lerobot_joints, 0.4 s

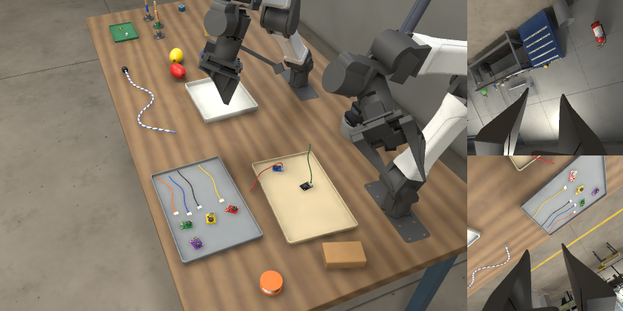R joints 41 39 27 90 102 59, 407 10 229, 43 11 -90, 29 92 25, 50. L joints 0 -26 101 78 159 26, 221 452 307, 17 93 -32, -78 33 54, 50. Camera 643 844 834, -21 -70 -68, -95 30 -2
{"right_j1.pos": 41.4, "right_j2.pos": 38.7, "right_j3.pos": 27.3, "right_j4.pos": 90.0, "right_j5.pos": 101.5, "right_j6.pos": 59.2, "right_grip.pos": 67, "left_j1.pos": 0.0, "left_j2.pos": -26.1, "left_j3.pos": 101.4, "left_j4.pos": 77.6, "left_j5.pos": 158.6, "left_j6.pos": 26.3, "left_grip.pos": 66}

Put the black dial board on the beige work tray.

{"done": true}
